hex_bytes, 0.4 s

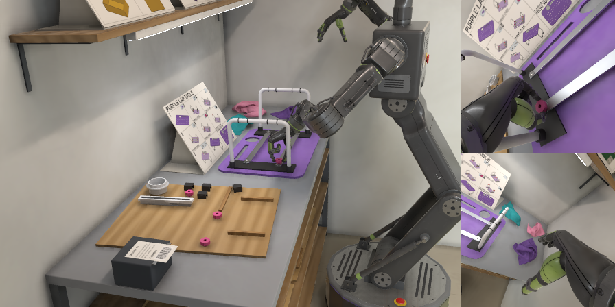R 447 332 2210, 1 100 0, -90 1 43, 96, tips 15 -12 123, 21 106 124, 4 106 125, -13 107 122, -28 104 102. L 153 701 1708, -4 99 -14, 95 0 -31, 14, tips 14 -26 124, 15 -66 125, 6 -45 70, -10 -41 62, -21 -40 56. Base. Camera 742, -2 36 93, 100 5 0

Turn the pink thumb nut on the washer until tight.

800800800800800800000800800800800800800800800800800800800800800800800800800800800800FFF7BA7D27FF82B82D7F5800800800800800800800800800800800800
